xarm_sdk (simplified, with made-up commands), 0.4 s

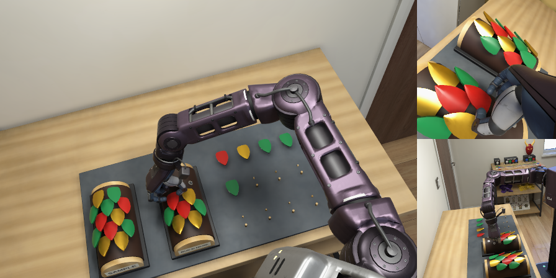R 487 -46 89, -31 -18 -93, 42 85 -31, 16, tips 15 19 91, 14 58 91, 5 38 54, -9 36 48, -18 34 44. Base. Camera 70 112 961, 46 -32 -83, -66 -75 -8
arm.set_servo_cartesian([487.1, -46.1, 89.4, -161.7, -11.0, 149.9])
arm.set_gripper_position(174)
arm.move_thumb(14.5, 18.6, 91.3)
arm.move_index(14.3, 57.8, 91.5)
arm.move_middle(5.4, 37.6, 54.1)
arm.move_ring(-8.7, 35.6, 47.9)
arm.move_little(-18.1, 34.4, 43.6)
base.move(0.0, 0.0, 0.0)

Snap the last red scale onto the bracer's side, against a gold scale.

arm.set_servo_cartesian([492.8, -47.8, 118.0, -162.1, -10.8, 150.0])
arm.set_gripper_position(281)
arm.move_thumb(13.2, 12.7, 90.3)
arm.move_index(13.3, 65.8, 91.5)
arm.move_middle(5.4, 36.4, 60.3)
arm.move_ring(-8.7, 33.6, 54.0)
arm.move_little(-18.1, 33.5, 47.7)
